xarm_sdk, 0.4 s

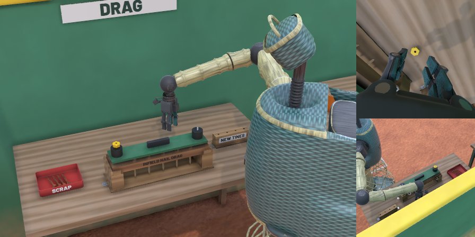R 662 -481 892, -2 0 -100, -22 -97 0, 50. Camera 27 1431 2116, 25 -82 -51, -96 -29 0
arm.set_servo_cartesian([661.9, -481.3, 892.0, -179.9, 0.9, -13.0])
arm.set_gripper_position(378)

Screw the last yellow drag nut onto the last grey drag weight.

arm.set_servo_cartesian([661.1, -481.6, 822.0, -179.6, 0.4, -6.0])
